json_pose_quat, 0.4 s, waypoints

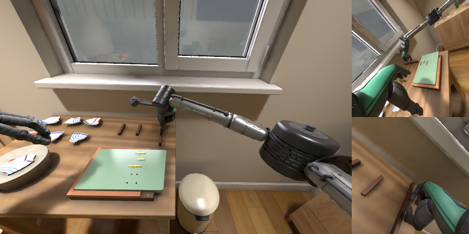R 681 -4 29, -1 1 -100, 99 -10 -1, 7, tips 18 31 106, 18 63 108, 6 43 74, -10 41 66, -21 39 60. L 433 310 167, 13 -22 -97, -52 82 -25, 93, tips 15 8 124, 21 -101 126, 4 -101 126, -13 -102 122, -28 -102 104. Base. Camera 228 -9 388, 83 -9 -56, -9 -100 3
{"right": {"position": [0.681, -0.004, 0.029], "rotation": [0.007, -0.742, -0.671, 0.001], "gripper": 0.007, "thumb": [0.018, 0.031, 0.106], "index": [0.018, 0.063, 0.108], "middle": [0.006, 0.043, 0.074], "ring": [-0.010, 0.041, 0.066], "little": [-0.021, 0.039, 0.060]}, "left": {"position": [0.433, 0.310, 0.167], "rotation": [0.033, -0.275, 0.953, -0.124], "gripper": 0.093, "thumb": [0.015, 0.008, 0.124], "index": [0.021, -0.101, 0.126], "middle": [0.004, -0.101, 0.126], "ring": [-0.013, -0.102, 0.122], "little": [-0.028, -0.102, 0.104]}, "base": [0.000, 0.000, 0.000]}

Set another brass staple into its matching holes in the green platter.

{"right": {"position": [0.685, 0.000, 0.014], "index": [0.017, 0.063, 0.108], "ring": [-0.010, 0.041, 0.065]}, "left": {"thumb": [0.015, 0.007, 0.124], "ring": [-0.013, -0.101, 0.121]}}
